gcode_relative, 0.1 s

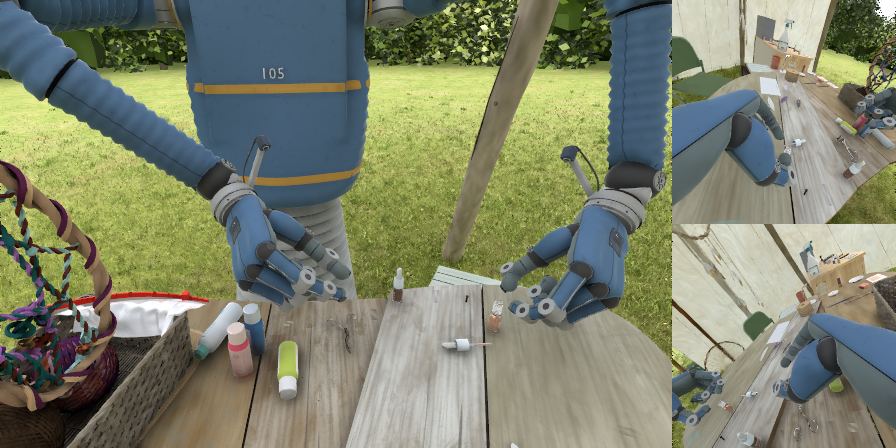R 579 132 126, 15 85 -50, 99 -17 0, 18, tips 26 44 198, 29 106 200, 10 70 119, -19 65 107. L 578 438 72, -12 -70 -71, -98 17 0, 19, tips 29 -43 176, 31 -106 178, 11 -70 120, -19 -64 107. Camera 1086 128 491, -89 2 -46, 3 100 -2

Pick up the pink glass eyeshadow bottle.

T1 G91 G1 X0.0 Y0.0 Z0.0 A0.0 B0.0 C0.0 S18.3
T2 G91 G1 X0.1 Y-4.1 Z-5.3 A0.0 B0.0 C0.0 S18.9
